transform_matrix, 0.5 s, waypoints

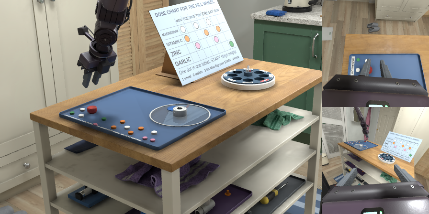R 356 -198 184, 9 97 -23, 96 -2 28, 110. L 267 730 98, 37 38 -85, 75 -67 3, 27. Base. Camera -1182 375 564, 93 9 -36, 8 -100 -4
right matrix: -0.265 0.960 0.087 0.356 0.247 -0.019 0.969 -0.198 0.932 0.278 -0.232 0.184; gripper: 0.110
left matrix: 0.555 0.746 0.367 0.267 0.645 -0.665 0.376 0.730 0.525 0.028 -0.851 0.098; gripper: 0.027
base: 0.000 0.000 0.000

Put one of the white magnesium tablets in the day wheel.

right matrix: -0.263 0.961 0.086 0.356 0.248 -0.019 0.969 -0.198 0.932 0.276 -0.233 0.184
left matrix: 0.565 0.721 0.401 0.252 0.593 -0.693 0.410 0.760 0.573 0.006 -0.819 0.056
